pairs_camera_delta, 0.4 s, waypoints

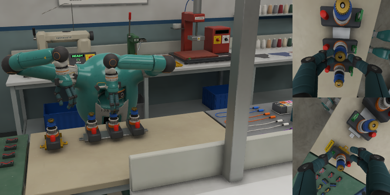R -377 30 1487, 1 94 33, 84 17 -52, 44, tips 0 -31 145, 12 30 146, -12 30 147. L -160 55 1533, 1 95 32, -29 -31 91, 33, tips 0 26 146, 12 -25 147, -12 -25 147. Base. Camera 688, -1 -95 -33

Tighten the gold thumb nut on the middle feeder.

R: position x=+0 y=-1 z=+0 rotation rx=-0.1 ry=+0.0 rz=+0.0 grip=+1 thumb thumb_x=+0 thumb_y=+0 thumb_z=+0 index index_x=+0 index_y=+0 index_z=+0 middle middle_x=+0 middle_y=+0 middle_z=+0 | L: position x=-2 y=-1 z=-2 rotation rx=-0.8 ry=-48.9 rz=-16.5 grip=-1 thumb thumb_x=+0 thumb_y=-1 thumb_z=+0 index index_x=+0 index_y=+1 index_z=+0 middle middle_x=+0 middle_y=-1 middle_z=+0 | base forward=+0 left=+0 turn_left=+0.0
